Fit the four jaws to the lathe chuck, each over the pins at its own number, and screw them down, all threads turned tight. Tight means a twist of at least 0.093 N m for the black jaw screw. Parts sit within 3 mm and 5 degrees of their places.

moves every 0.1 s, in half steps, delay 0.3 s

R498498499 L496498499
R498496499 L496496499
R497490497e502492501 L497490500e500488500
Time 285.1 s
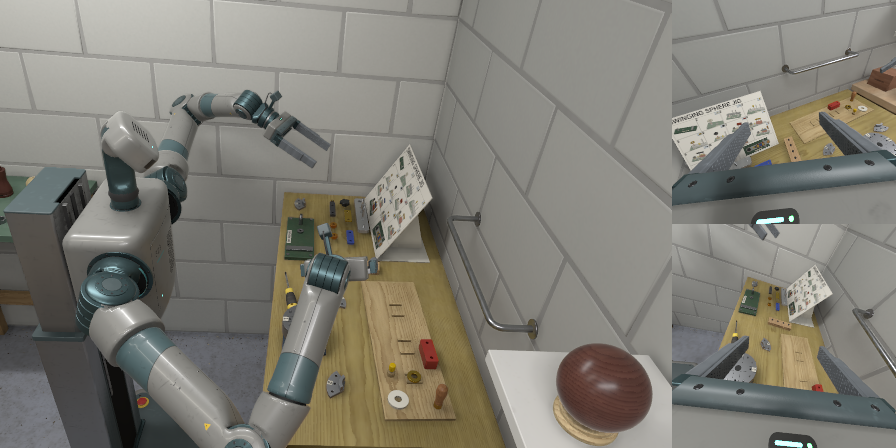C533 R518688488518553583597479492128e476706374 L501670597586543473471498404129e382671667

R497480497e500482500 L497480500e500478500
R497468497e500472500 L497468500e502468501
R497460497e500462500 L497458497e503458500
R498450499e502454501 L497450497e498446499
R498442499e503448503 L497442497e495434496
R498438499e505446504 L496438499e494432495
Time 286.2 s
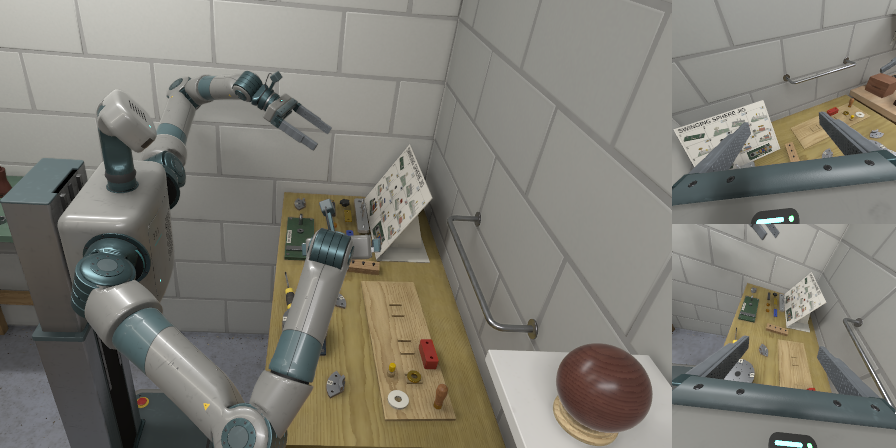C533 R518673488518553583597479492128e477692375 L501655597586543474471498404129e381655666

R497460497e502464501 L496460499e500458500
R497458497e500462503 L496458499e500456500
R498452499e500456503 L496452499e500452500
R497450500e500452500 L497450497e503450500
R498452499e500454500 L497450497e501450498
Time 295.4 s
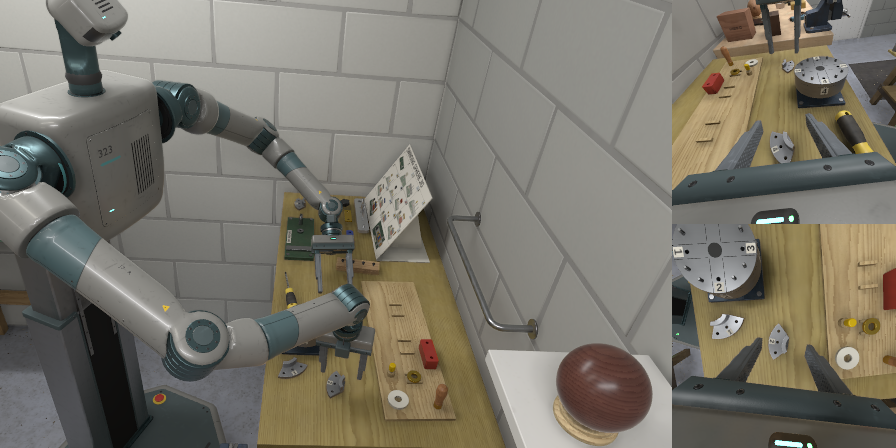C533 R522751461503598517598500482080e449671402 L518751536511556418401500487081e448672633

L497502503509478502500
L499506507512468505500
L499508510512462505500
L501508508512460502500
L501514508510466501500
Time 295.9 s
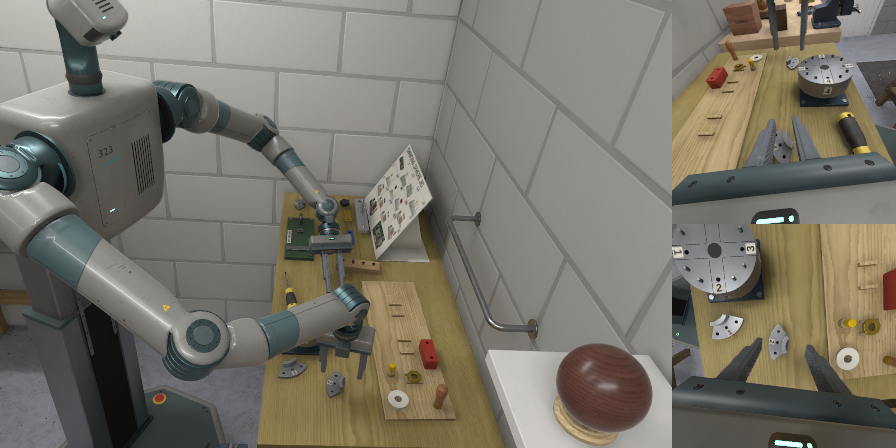C533 R522752461503598517598500482080e449672402 L518752536517559421402499479031e448670634

L500514506504476501500
L497520503500486500500
L493524499
L493522499
L494516498
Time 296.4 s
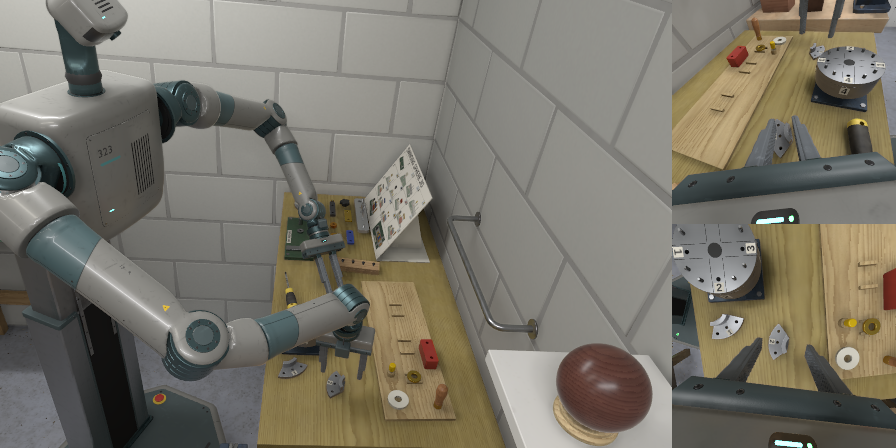C533 R522752461503598517598500482080e449672402 L519756538534564432411500455031e454659637

hold
hold
hold
L497498497
L497498497500500500470
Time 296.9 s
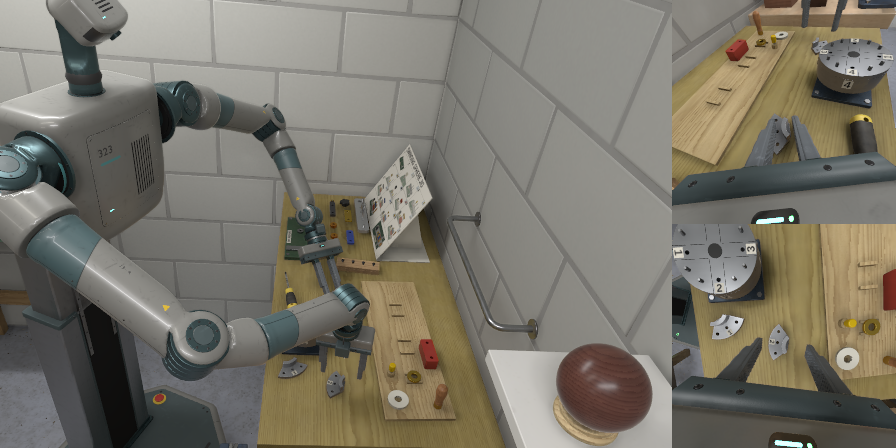C533 R521751461503598517598500482080e449672402 L518760538536564432412500453031e453662636

hold
hold
hold
hold
hold
L498488496494496498500
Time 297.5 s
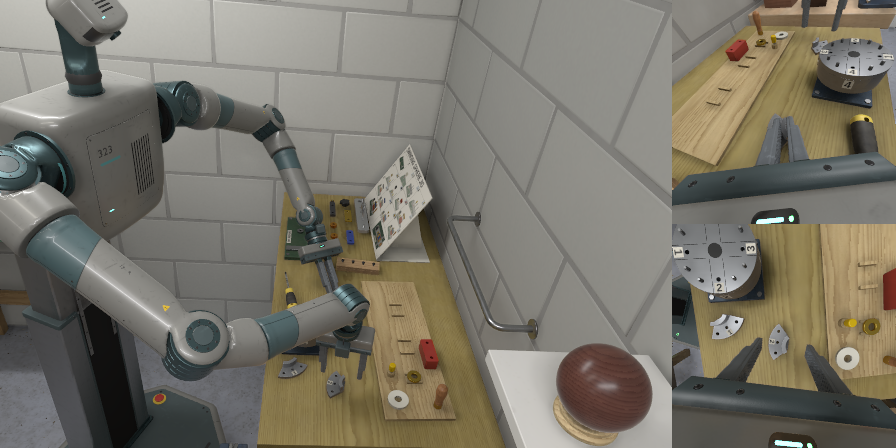C533 R521752461503598517598500482080e449672402 L518760538536564432411500454012e453662635

L500478494487490494500
L501458493481482489500
L501444493479476485500
L502428488480472483500
L498422480480470483500
L492418472485466487500
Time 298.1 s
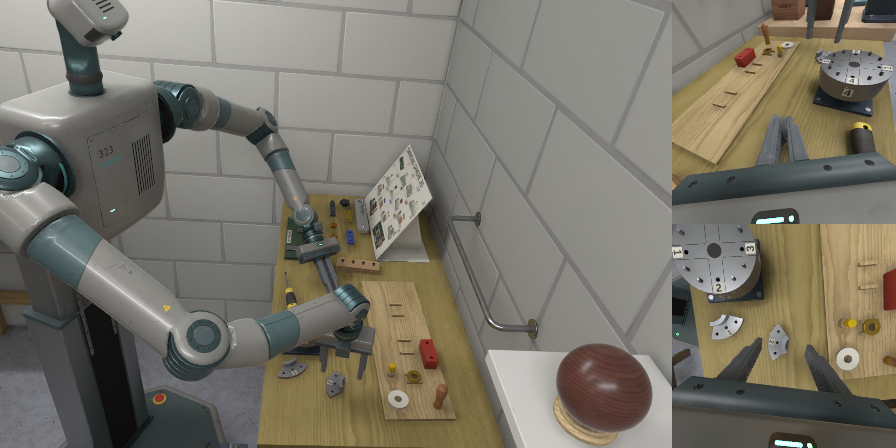C533 R522752461503598517598500482080e449672402 L519756538543557430415499447012e447666637

L483422465489464491500
L475428458494460495500
L469436450498460499500
L462448442503458505500
L459456440508458509500
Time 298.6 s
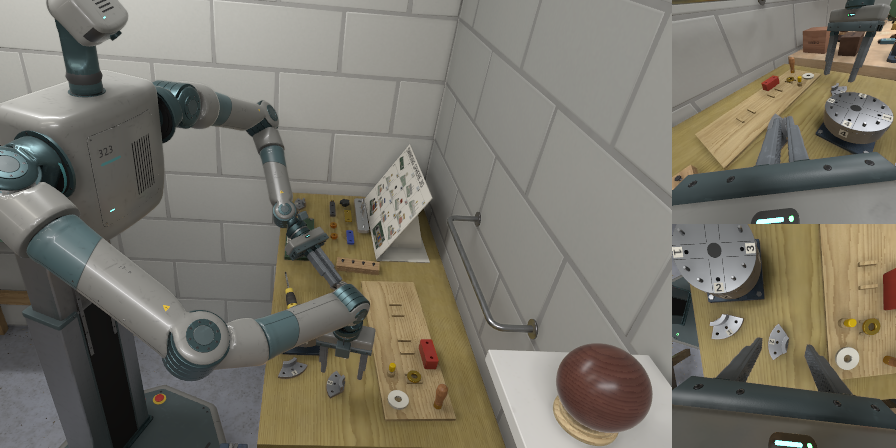C533 R522752461503598517598500482080e449672402 L518739532566543438432500427012e447661639

L455468436508458515500
L453478434507458516500
L455488436507458516500
L458494441506460518500
L463500451504462517500
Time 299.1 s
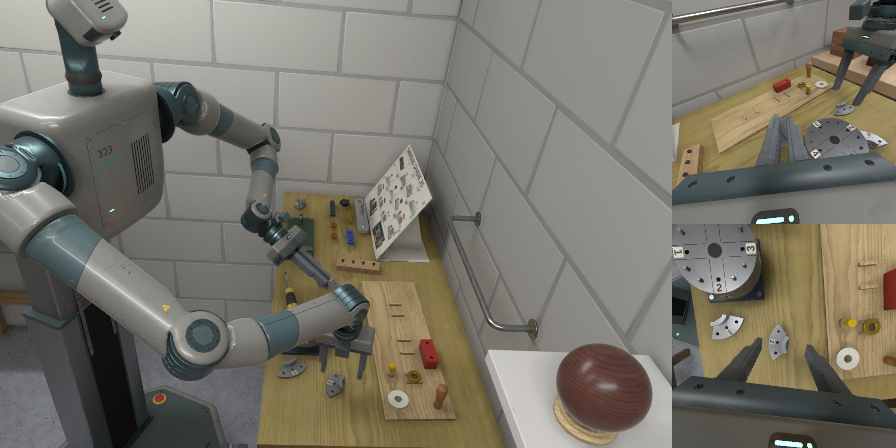C533 R522752461503598517598500482080e449672403 L509729520579550465459500409012e450676629

L468506460504464514500
L475510471502466510500
L481512479501470508500
L488512487499474504500
L491514492500478503500
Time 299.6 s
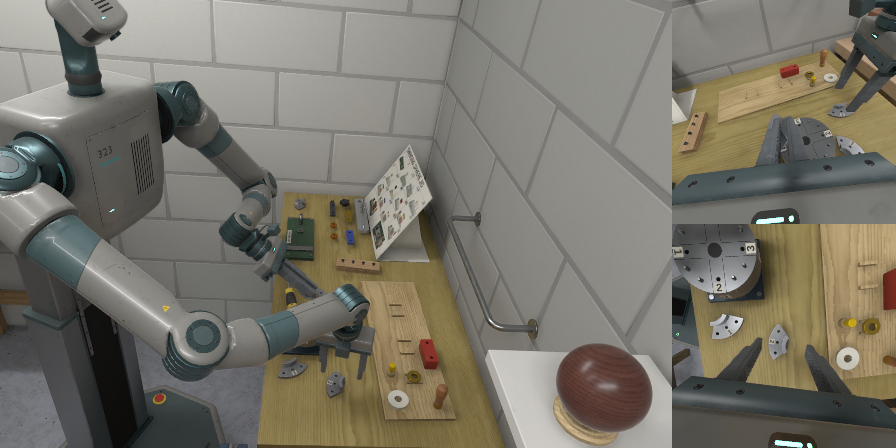C533 R522752461503598517598500482080e449671403 L501729509578562491488500401012e451702600

L493510496500484500500
L496506499500490500500
hold
hold
hold
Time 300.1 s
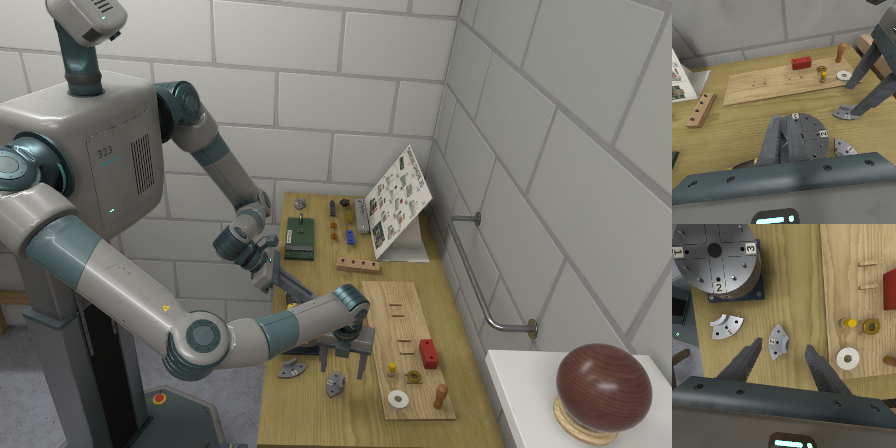C533 R522752461503598517598500482080e449671403 L499733506577564504506500400012e448711585

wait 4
L497500500
L497504500
L498508499501498498500
L498510499
L497510497
L497510500
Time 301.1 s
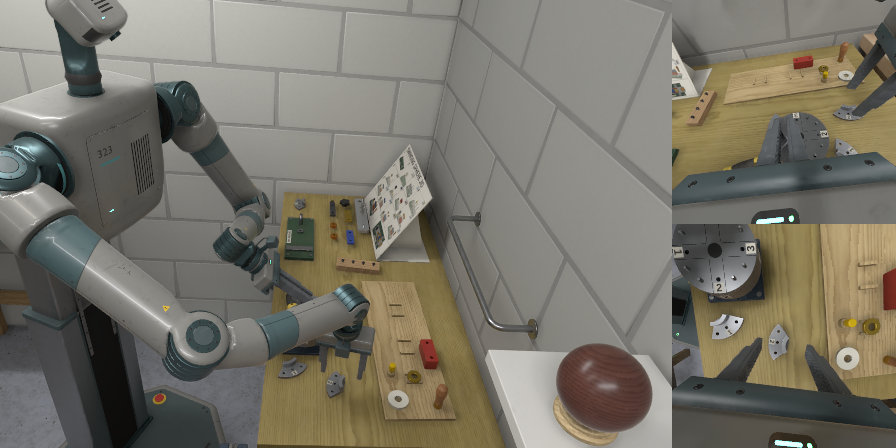C533 R522752461503598517598500482080e449671403 L499734507576564505507500400012e448711585

L497510500
L497510500
L498510499
L497510497
L497512497
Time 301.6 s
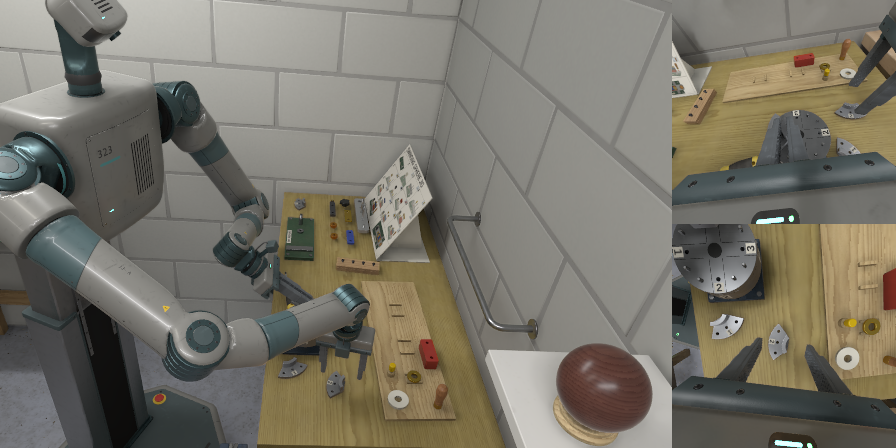C533 R521752461503598517598500482080e449671403 L499737507577564506508500400012e447712585

L496512499
L497512500
L498512499
L498508499
hold
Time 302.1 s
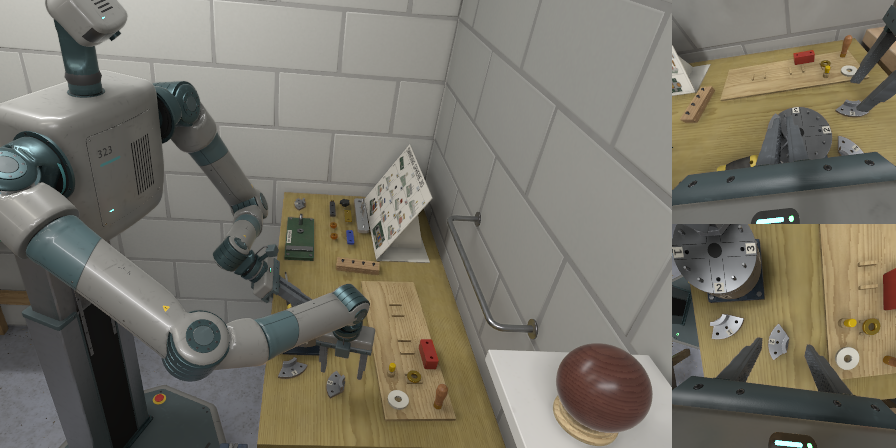C533 R521751461503598517598500482080e449671403 L499740506577564506508500400012e446712585

L498496499
hold
hold
hold
hold
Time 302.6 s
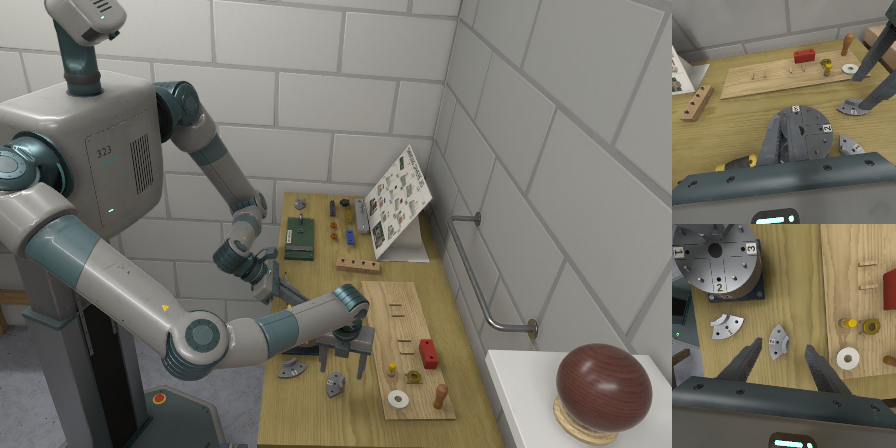C533 R521751461504598517598500482080e449671403 L499741507577564507508501400012e446712585

hold
R498504499500500500460
R498512499500500500460
R497526500500500500460
R499536502500500500483
R499540502
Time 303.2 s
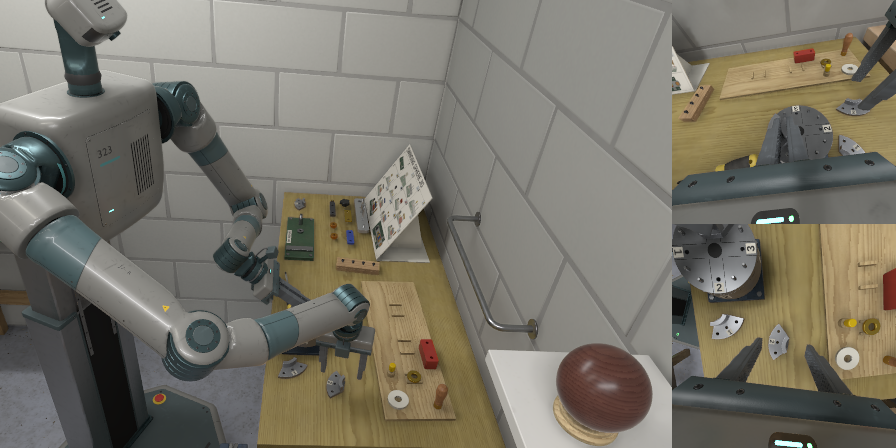C533 R522752461503598517598500482078e449672403 L499741506577564506508500400012e446712586

R498536499
R498526499
R498518499
R497508500
hold
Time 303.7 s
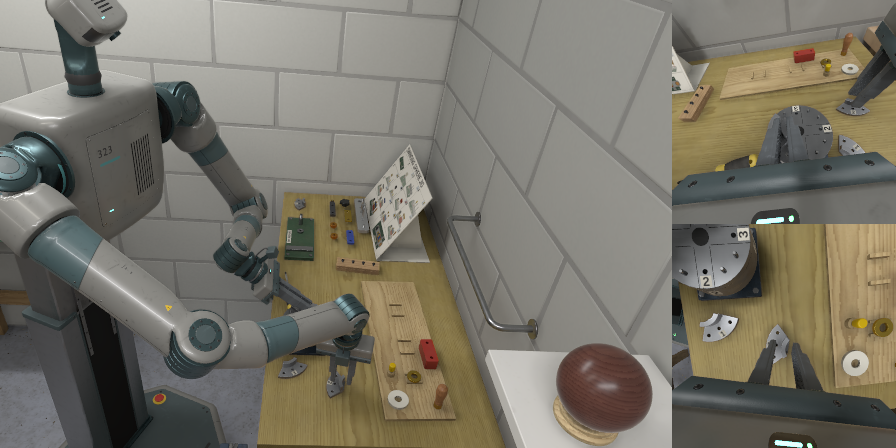C533 R522759461503598517598500482030e449674406 L499741506576564506508500400012e446712586

hold
hold
R497498497500500500470 L498498499501500498512
hold
hold
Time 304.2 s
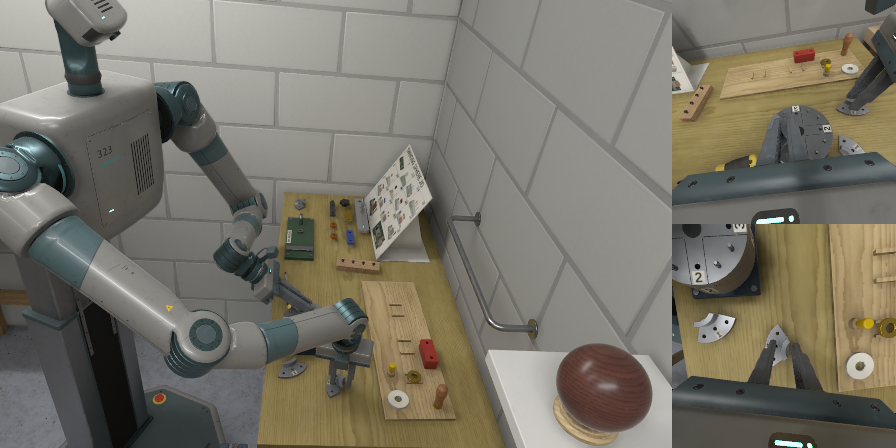C533 R522762461503598517598500482030e448675407 L499741506576564506508500400012e446712586

hold
hold
hold
R497486500 L497488500
R497472500500498500500 L497476500
R495448503498486499500 L502468504497496503500
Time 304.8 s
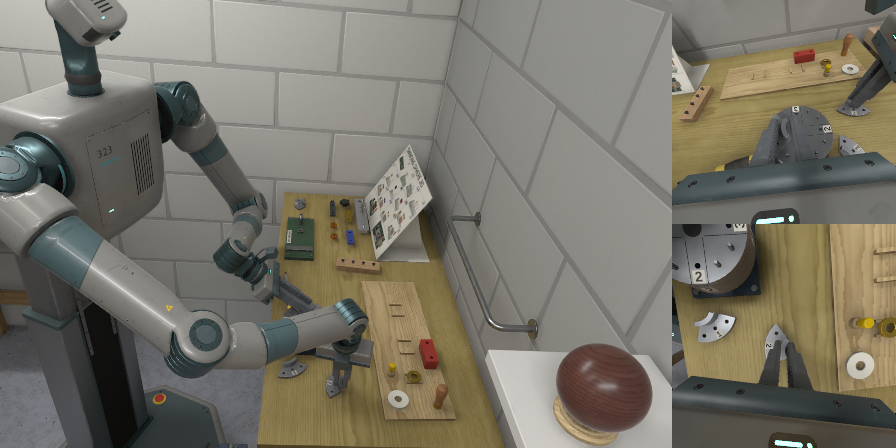C533 R522762461503598517598500482012e448675407 L499741506577564506508501400024e446712585

R488428508498468499500 L508470515495492506540
R474410522497446497500 L526480538489486509540
R460402535496428499500 L545492564487480510540
R447404550497416500500 L563502593484476513524
R440410559497410500500 L572504616483474514500
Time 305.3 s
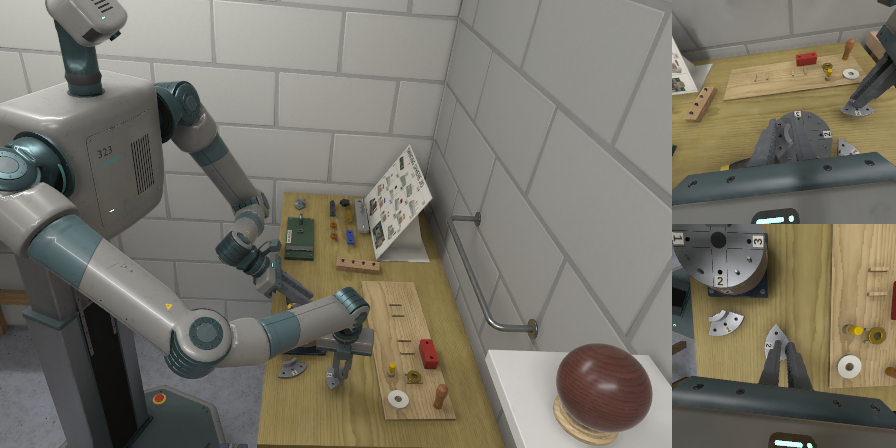C533 R521753462502599517600499494012e449672405 L501736508575566507511499401042e447712585

R436424566500408500500 L572504632483472514500
R435434571500408500500 L564502638484470513500
R437448575499406502500e525476548 L556500641485470511500
R441460576499406502500e526478559 L545500645488468511500
R448480571499410504500 L534498649491466511500e482434584
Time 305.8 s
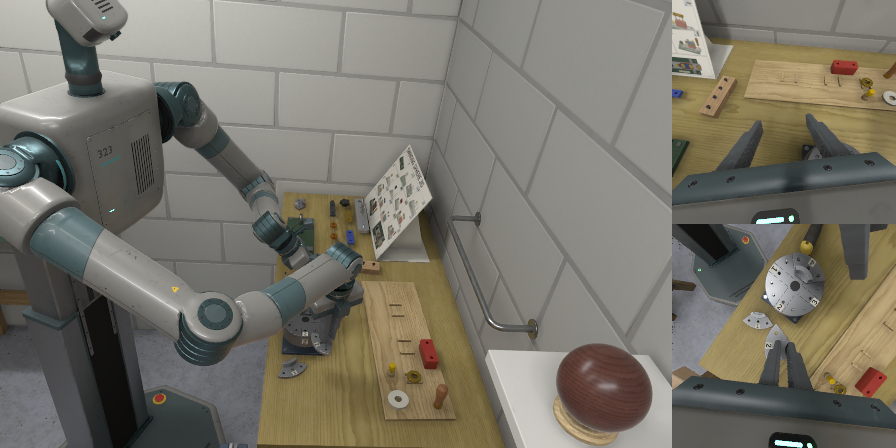C533 R509734474494599513582498557012e454661403 L516737532566574512530488405081e449703602

R458496562499416504500 L523498653493464512500e478436576
R469512547499426504500 L510498655494462510500
R480524533499438504500 L499498656497462510500
R487530518500456503500 L486496656499460510500
R492530509500472503500 L476496655502460510500e473430561
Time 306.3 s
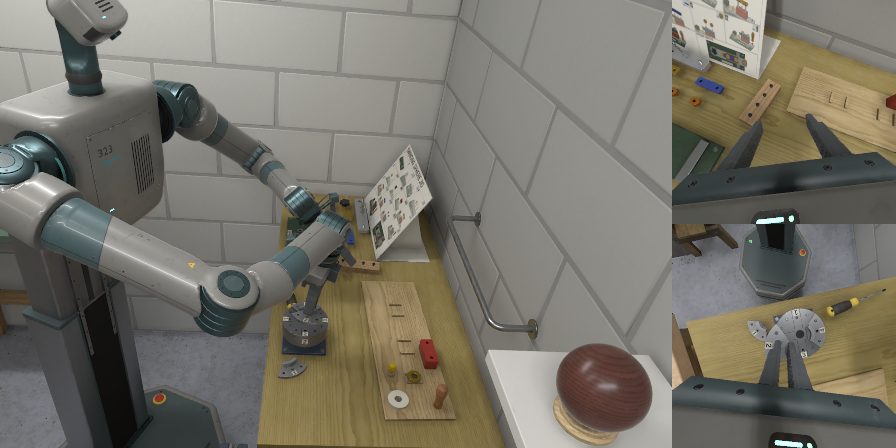C533 R498728490485599504526500596012e460656415 L525737565554582521555484418081e445687622

R496520502 L466496655504460508500e471430554
R496510499 L458498653506460508500e467430551
R497502497 L451496652508460506500e467430545
L443498651510460506500
L439500650512460505500
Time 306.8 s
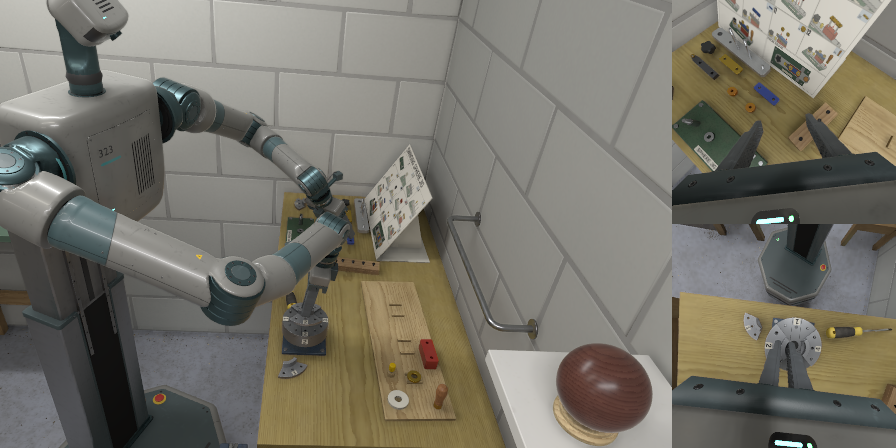C533 R496735494482598500499500600012e461658423 L521738601539585535578489439081e439670638

L435502649515460504500e461458527
L432504646516460503500e454476521
L427506645516462503500e452492514
L426508644517462504500e453500510
L427512642519464503500
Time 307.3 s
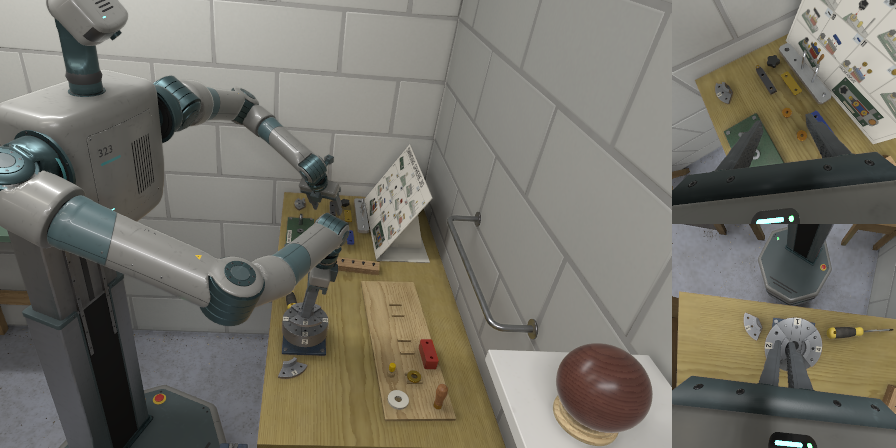C533 R496735494482598500499500600012e461658423 L509738635523583550594496465081e430655648

L429520637519464503500
L436526629520466501500
L445534608518470500500
L456538586516474500500
L469540555513480500500
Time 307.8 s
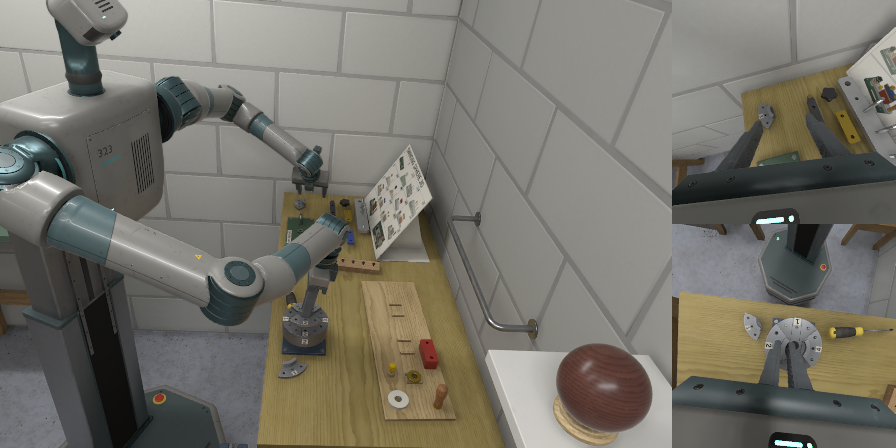C533 R496735494483598500499500600012e461658423 L494742667504577564600501493081e419654651

L483536530510486501500
L491524511506492500500
L496512502
hold
hold
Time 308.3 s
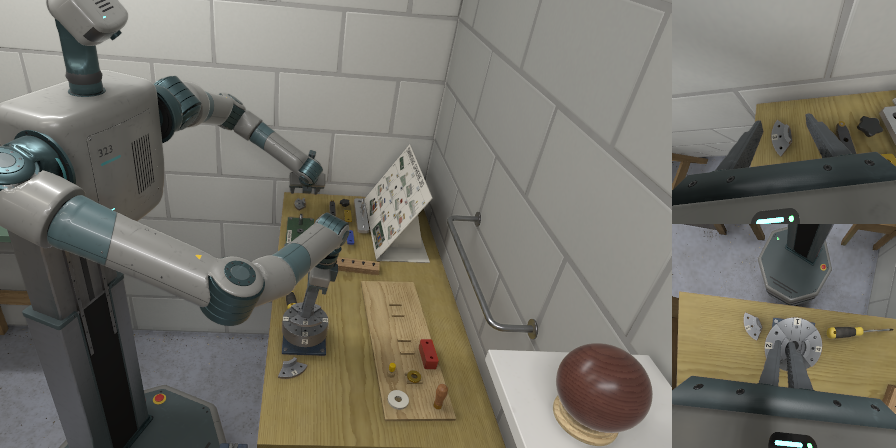C533 R496735494483598500499500600012e461658423 L487751683492570571599501510081e419660648

hold
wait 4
R497500500
R498504499
R498508499500498500500
R498510499
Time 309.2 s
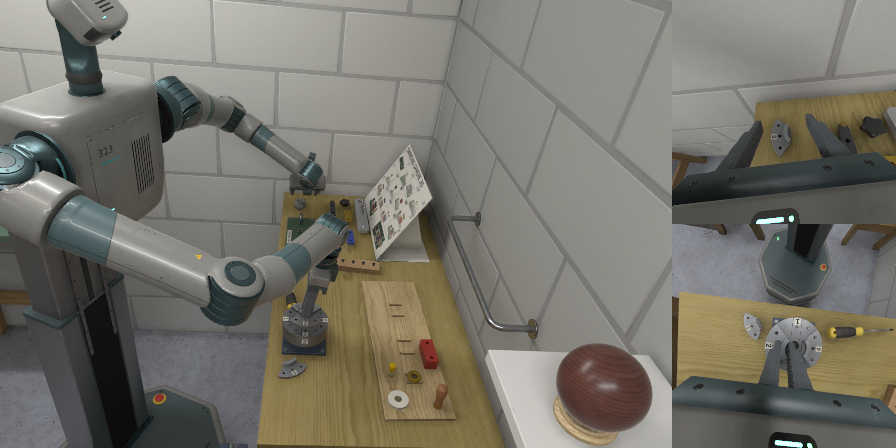C533 R496735494483598500499500600012e461658423 L487752683492569571599500511081e419662647

R498510499
R497510497501500498500
R497508497
R497510497
R498510499
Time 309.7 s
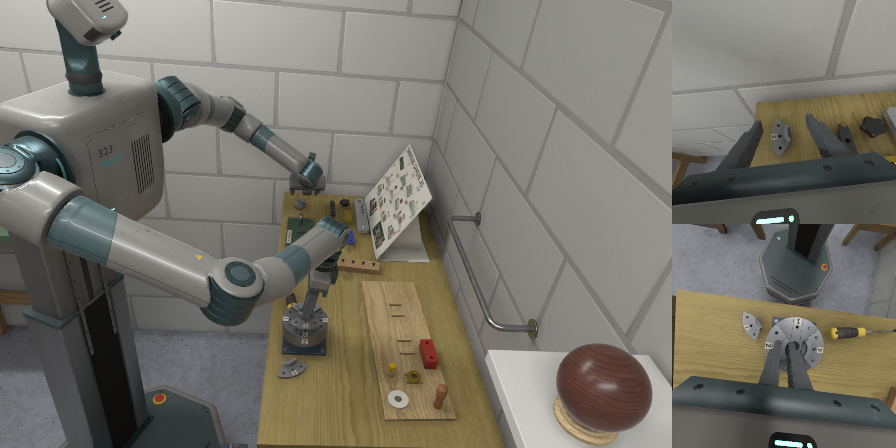C533 R497738494482598499498500600012e461659424 L487752683492569571599501511081e419662647

R497510500
R497508500
R496508499
R497510497
R497510497
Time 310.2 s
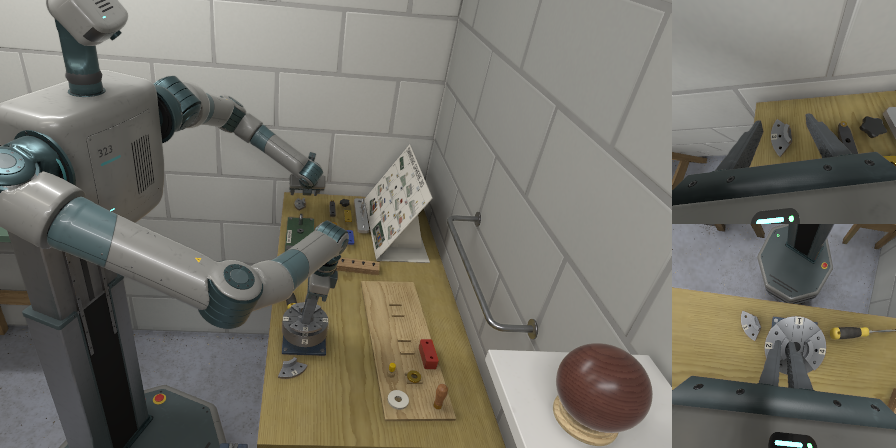C533 R497741494483599500499500600012e460660424 L487752683492569571599501511081e419662647

R498508499
hold
hold
hold
L497502500501500498460
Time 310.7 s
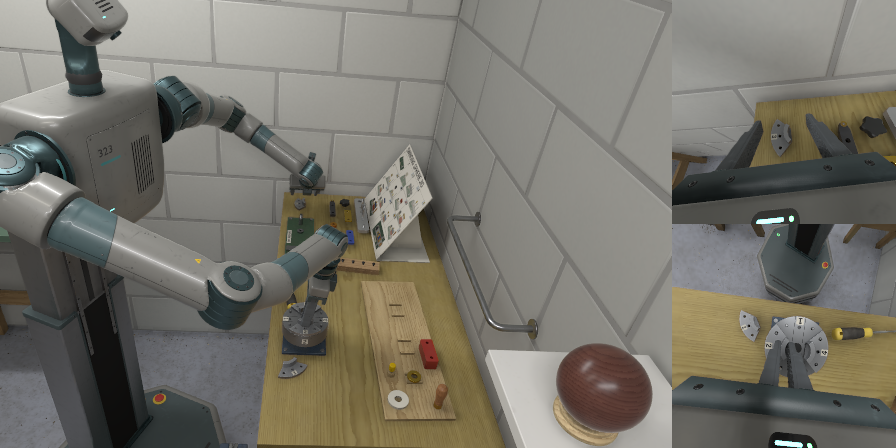C533 R497743494483598500499500600012e460662425 L487752683492569571599500511081e419662647

L497508500501500498460
R496500499 L497520500501500498462
L497526497500502500500
L498530496
L497528497
L498520499
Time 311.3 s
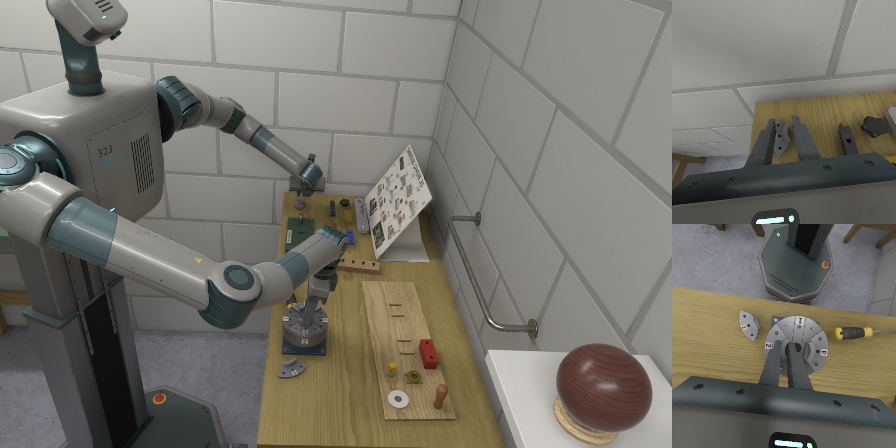C533 R497743494483599500499500600012e460662425 L487754684492569572599500511031e420663647

L497512500
hold
hold
L497498497
R497502497500500500511 L497498497500500500470
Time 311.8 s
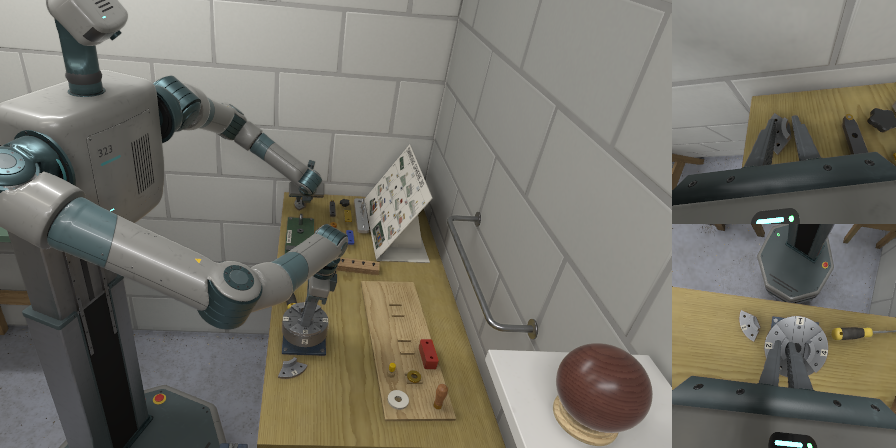C533 R496743494483599500499500600012e460662425 L487760683492569572599500510031e420668645

hold
hold
hold
R497496500
hold
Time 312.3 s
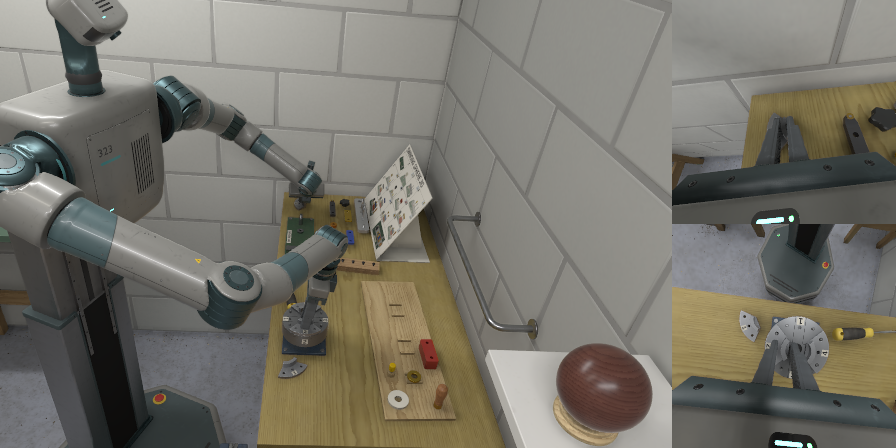C533 R496744494483598500499500600023e460662425 L487760683492569572599500510012e420668645

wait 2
R498486499 L498486499
R497474497 L498470499500498497500
R490454497500496500500 L501442498496494492500
R477444493501492498540 L504418498492490488500
R443448486503480500540 L517390496486484483500e482448524
R411468475504470501540 L531372492480476478500
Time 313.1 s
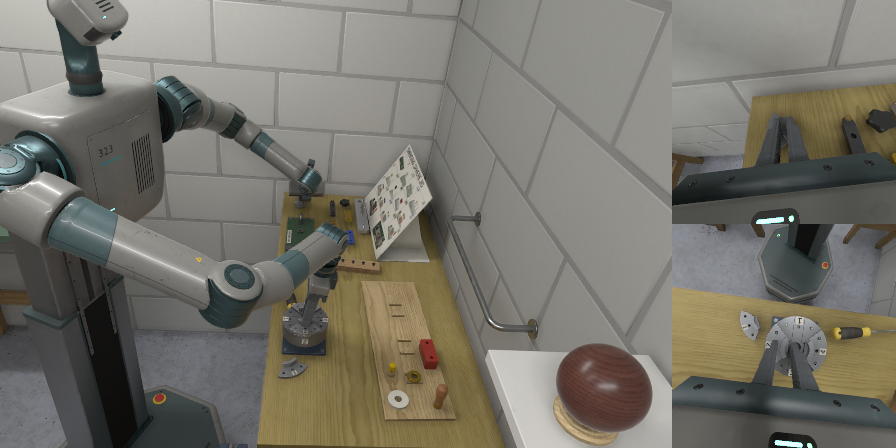C533 R497741494483598500498500600023e460661425 L487758683493570571599499511012e420666645

R400500460505460504521 L552368481472472474500
R415528449503454505500 L569374471468468470500
R458556438500452506500 L587388456463466469500
R503570434497458503500 L596404442460462469500
R536570439497468500500 L600422422458460472500
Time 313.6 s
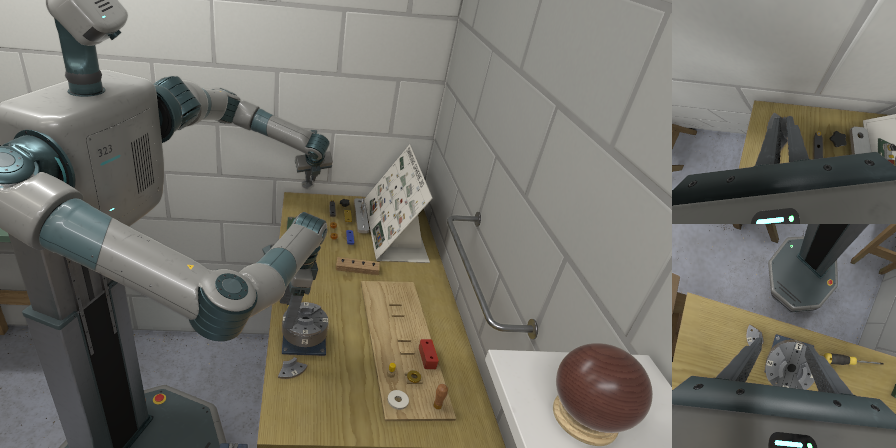C533 R482734489483599499478498598080e459658414 L494733681494581558595487528012e415656650

R549560448497478497500 L596438405455456475500
R545548462498486496500 L587450388456454478500
R528538476498492496500 L577462374457452480500
R512524489 L568472364457450482500
R504512495500498497500 L559482356458448488500e556514474
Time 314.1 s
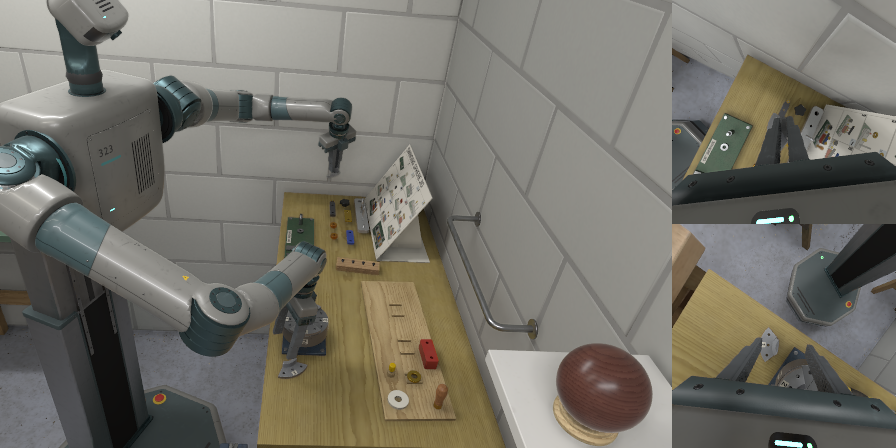C533 R485749476483598493453498588080e456662409 L516715665500596528577482561012e428655648

Re498510506 L547492348460448492500e551526470
L538498343461446496500
L529504339462446499500e536536470
L522508338463446503500e531536469
L509512337465446507500
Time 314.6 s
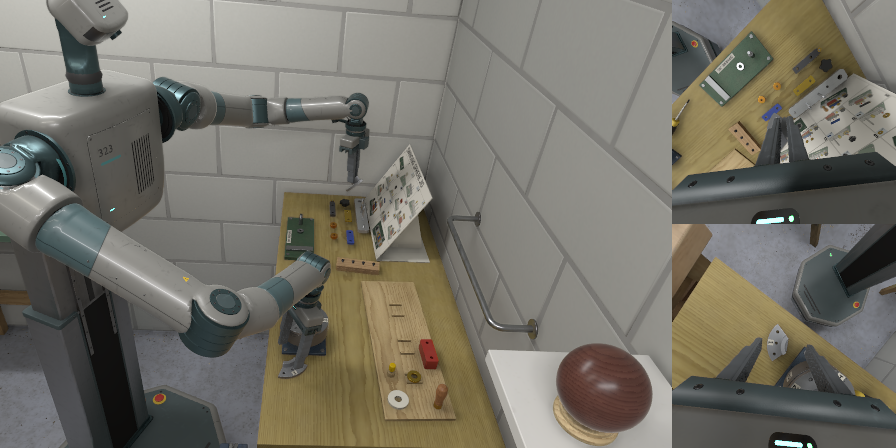C533 R488753474485598492450500587080e455663410 L530710634505600497545500589012e442657643

L502514337467446509500
L493516337468446513500
L488520338469448515500
L479520339470448520500
L475522340471448522500
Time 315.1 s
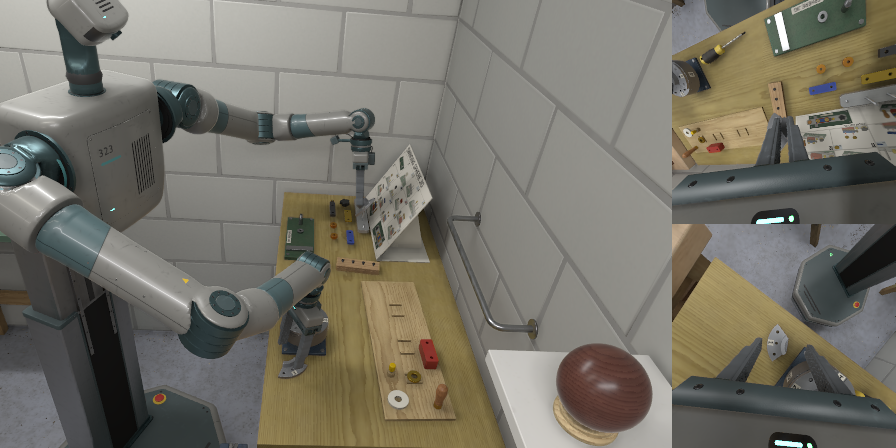C533 R488753474485598492450500587080e455664410 L535713598508596474504526597012e448667636

L470520344474448525500
L464522344474448528500e500586419
L459522347474448531500
L454522349476448532500
L449522352476448535500
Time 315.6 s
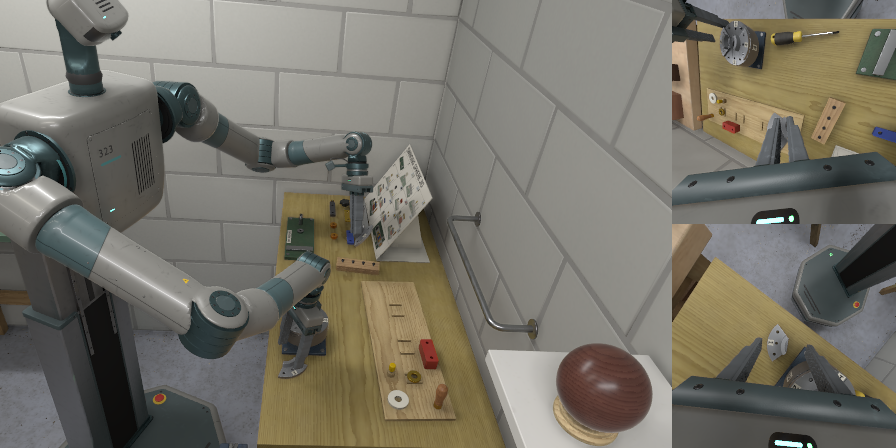C533 R488753474485598492450500587080e455664410 L530718563507590457460542582012e451684622

L444524356476446538500
L437526358478446542500e467578399
L434524361478448544500e461574394
L433524368478448544500e456568395
L436522381480450546500e448560401
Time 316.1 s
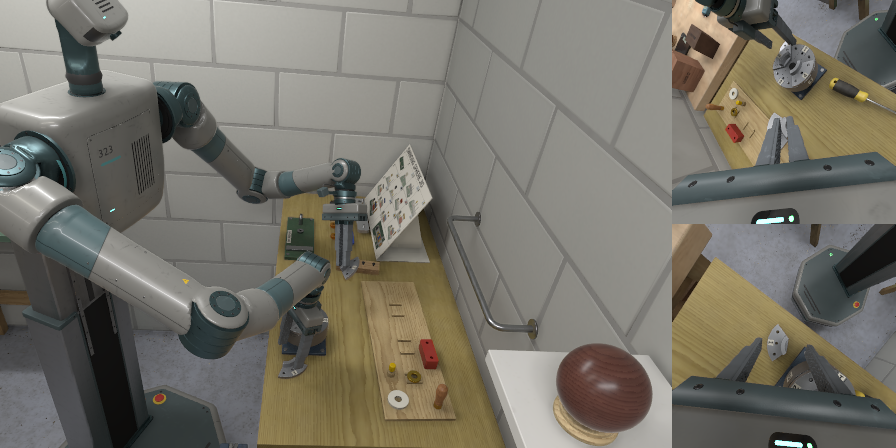C533 R488753474485598492450500587080e455664410 L520724529505582443421538549012e448703603

L443520403481456544500
L453516426482462540500
L469516453485472530500
L481516476490482518500
L492512491494490508500
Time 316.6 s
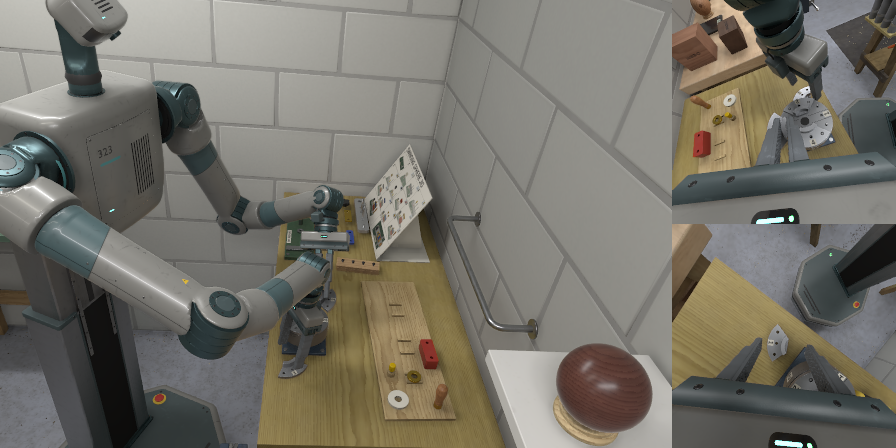C533 R488753474485598492450500587080e455664410 L506730502501573432401511510012e436718580

L497506497
hold
hold
L497498500
hold
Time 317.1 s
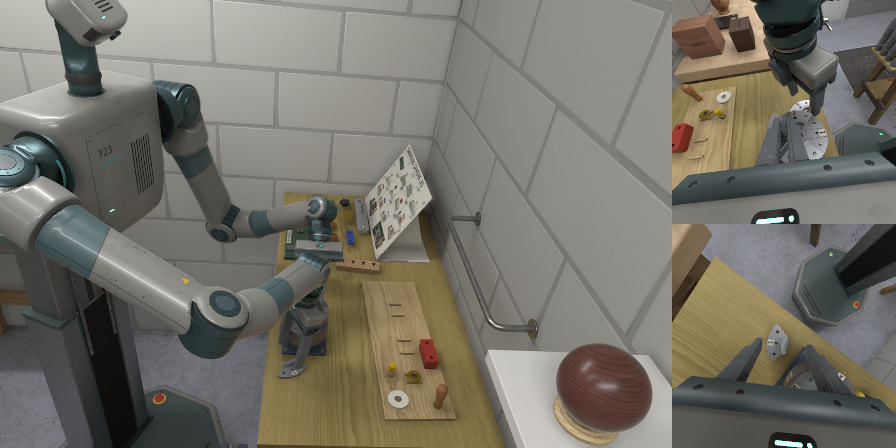C533 R488753474485598492450500587080e455664410 L503733498501569427400500498012e429721574

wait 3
L498500499
L498504499503500500500
L497508500
L499510502
L499510502
L497510500
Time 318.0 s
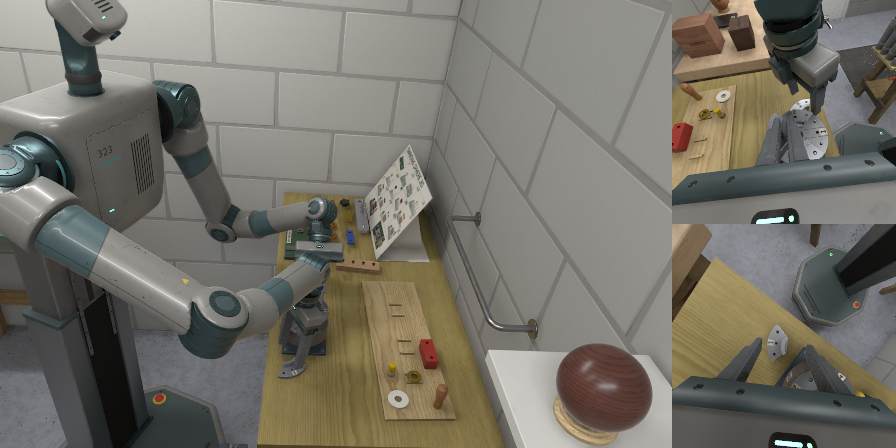C533 R488753474485598492450500587080e455664410 L504734498501569428400500498012e429721574

L497510500
L497510497
L498508499
L498508499
L497510500
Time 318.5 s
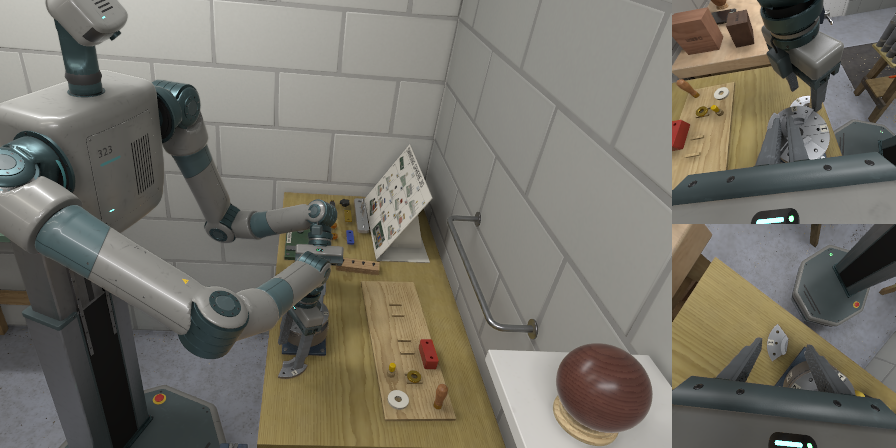C533 R488753474485598492450500587080e455664410 L504737498501570428400500498012e428721574

L496510499
L496510499
L497510497
L498508499
hold
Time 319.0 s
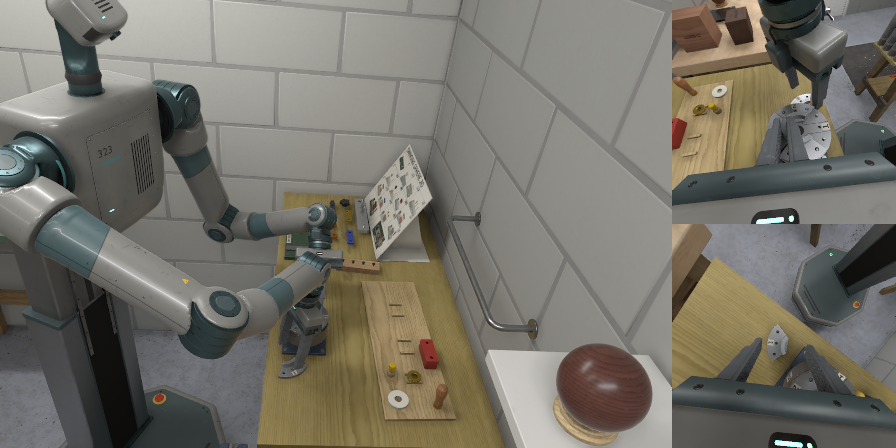C533 R488753474485598492450500587080e455664410 L504740498501570428400500498012e427722574

hold
R497504500500500500460
R497510500500500500460
R496520499500500500468
R497528497
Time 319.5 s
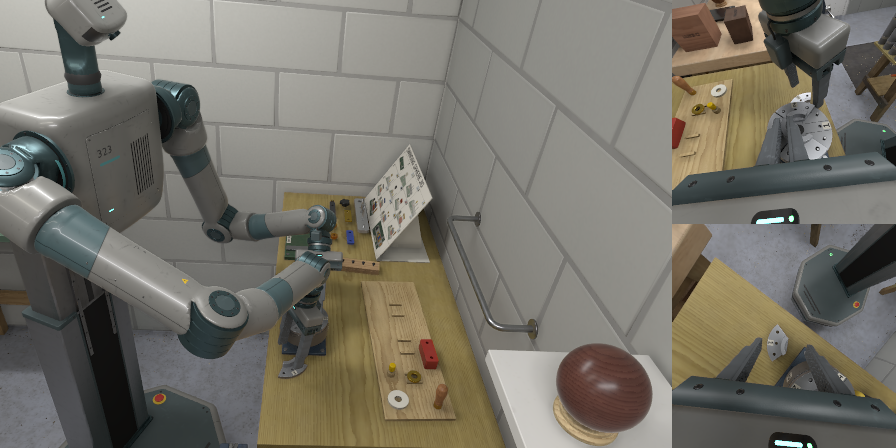C533 R488753474485598492450500587078e455664410 L504741498502569428400500498012e427722574

R497530497
R498530499
R498522499
R497514500
R498506499
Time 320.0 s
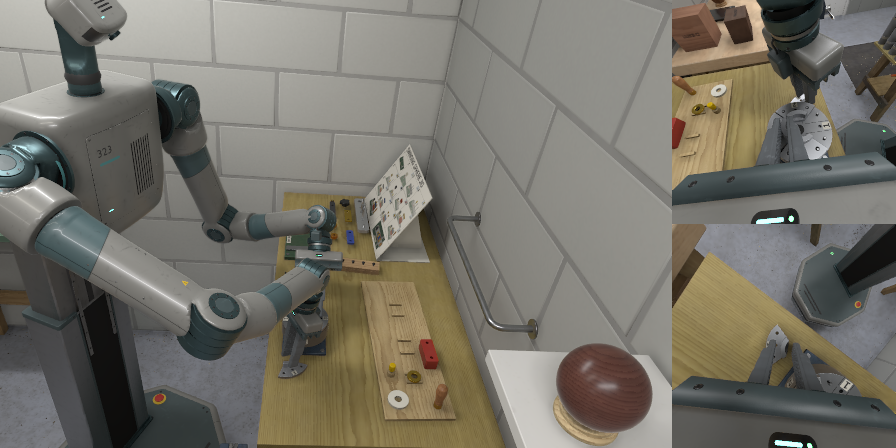C533 R488759474484598492450500587030e454667411 L504741498502569428400500498012e427722574

hold
hold
hold
R497498500498500499470 L497502500500500500512
hold
hold
